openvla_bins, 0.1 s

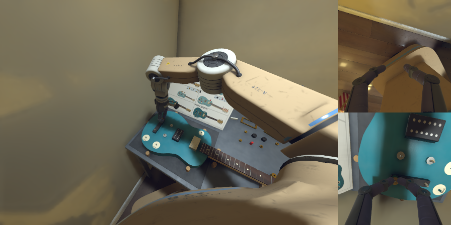R -32 32 648, 1 66 75, -39 69 -60, 5, tips 0 -9 143, 0 13 145. L -321 726 578, 0 66 75, 22 -73 64, 40, tips 0 28 146, 0 -28 147. Base. Head -20 49. Camera 1344, 0 -66 -75

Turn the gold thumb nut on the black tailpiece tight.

128 128 128 128 154 159 0 128 128 128 128 128 128 128 128 128 128 128 128 81 128 128 128 128 128 128 128 128 128 128 128
